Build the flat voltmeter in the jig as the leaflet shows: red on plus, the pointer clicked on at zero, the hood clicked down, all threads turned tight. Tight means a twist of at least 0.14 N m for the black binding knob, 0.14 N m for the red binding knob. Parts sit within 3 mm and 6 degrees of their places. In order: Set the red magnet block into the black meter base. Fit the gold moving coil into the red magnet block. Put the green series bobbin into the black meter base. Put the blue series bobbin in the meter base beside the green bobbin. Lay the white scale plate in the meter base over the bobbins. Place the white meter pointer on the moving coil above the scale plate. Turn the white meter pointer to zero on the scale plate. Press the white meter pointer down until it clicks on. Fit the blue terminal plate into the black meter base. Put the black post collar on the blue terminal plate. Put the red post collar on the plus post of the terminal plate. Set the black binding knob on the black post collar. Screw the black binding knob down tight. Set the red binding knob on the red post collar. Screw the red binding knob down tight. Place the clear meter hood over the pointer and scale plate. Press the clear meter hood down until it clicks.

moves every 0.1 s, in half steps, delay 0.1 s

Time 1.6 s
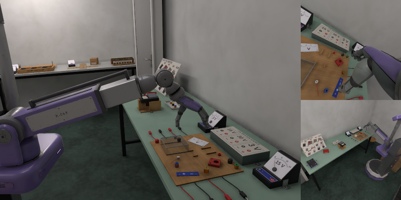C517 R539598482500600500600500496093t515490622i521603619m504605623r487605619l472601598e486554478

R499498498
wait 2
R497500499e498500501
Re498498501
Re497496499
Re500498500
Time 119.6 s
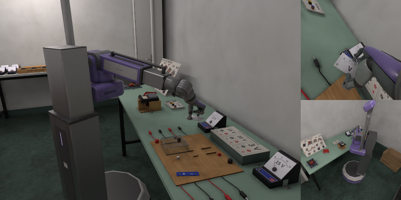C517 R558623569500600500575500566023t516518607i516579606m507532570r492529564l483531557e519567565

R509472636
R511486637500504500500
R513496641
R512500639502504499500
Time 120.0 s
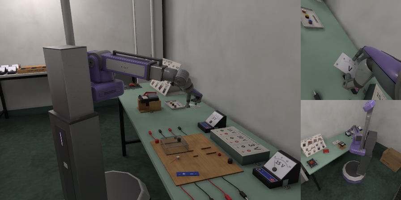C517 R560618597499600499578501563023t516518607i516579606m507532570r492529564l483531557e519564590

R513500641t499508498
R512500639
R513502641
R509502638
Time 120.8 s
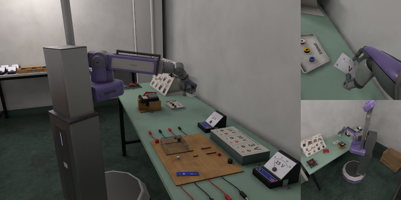C517 R564618655500600500579501561023t515518607i516579606m507532570r492529564l483531557e519564636

R481500638502504499500
R474500637502506499500
R465500636502506499500
R457500633502506499500
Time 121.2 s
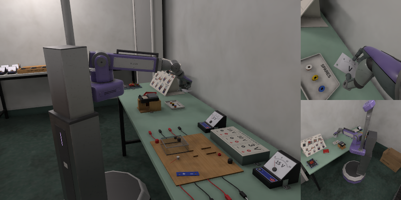C517 R559618683500600500581500559023t515518607i516579606m507532570r492529564l483531557e514564659

R449500630502508499500
R440498626502508499500
R431498621501508502500
R423498618501510502500
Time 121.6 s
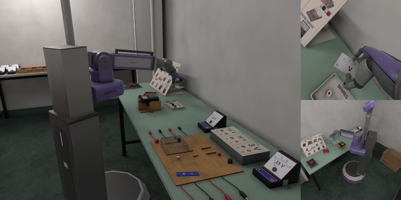C517 R548618710500600500584500554023t515518607i516579606m507532570r492529564l483531557e504564681

R419500613502510499500
R416500610502510499500
R414498607503508501500
R414498607503508501500
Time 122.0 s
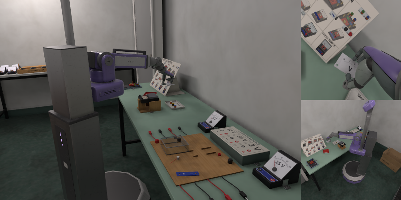C517 R531618733501600499588500548023t515518607i516579606m507532570r492529564l483531557e489564701

R414498607501508502500
R413498609501508502500
R416498610501508502500
R418498609503508501500
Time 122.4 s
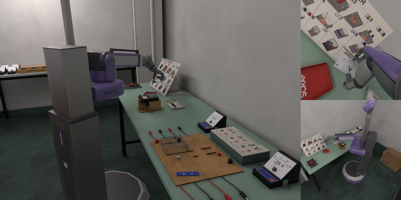C517 R513618756500600499590500543023t515518607i516579606m507532570r492529564l483531557e475564722

R420496610503506501500
R421496612501506502500
R424496613501506502500
R424500615501508502500
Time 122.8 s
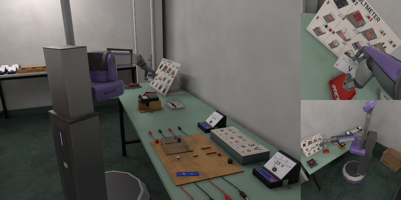C517 R496618779500600500593500538023t515518607i516579606m507532570r492529564l483531557e462564745

R427510616500506500500
R430520617500506500500
R433532615501506502500
R436538612503508501500
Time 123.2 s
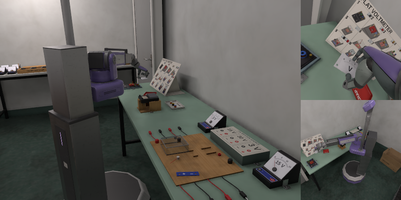C517 R481621804501600499594500533023t515518607i516579606m507532570r492529564l483531557e450568770

R439544608503508501500
R443542602502506499500
R450538588501504502500
R461530570501504502500
